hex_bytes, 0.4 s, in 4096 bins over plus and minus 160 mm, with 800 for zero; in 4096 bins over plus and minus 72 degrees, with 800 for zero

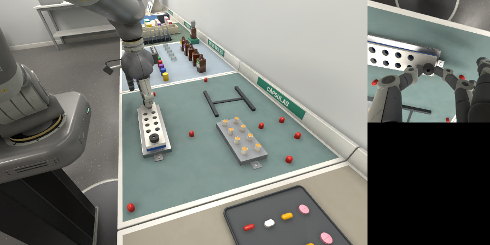R -155 345 538, 0 100 0, -41 0 91, 21, tips 0 -24 175, 30 111 168, 0 20 177, -30 110 169. Base. Camera 407, -4 65 76, 100 6 0

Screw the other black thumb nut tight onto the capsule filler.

7FE8018017F87FECD7F648008008008007878448008008008007DE817800800800
